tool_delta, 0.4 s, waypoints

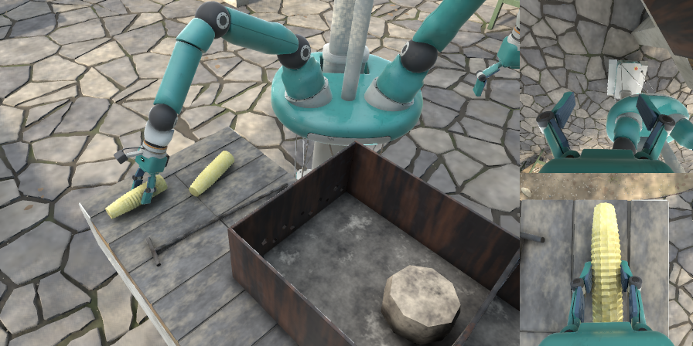R -338 828 761, -36 87 -34, -69 0 73, 41. L 559 543 807, 0 100 0, -100 0 8, 96. Camera 864, -1 70 71, 100 1 0

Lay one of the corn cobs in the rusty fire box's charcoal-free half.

R517499470500500500497 L500499500500500500500
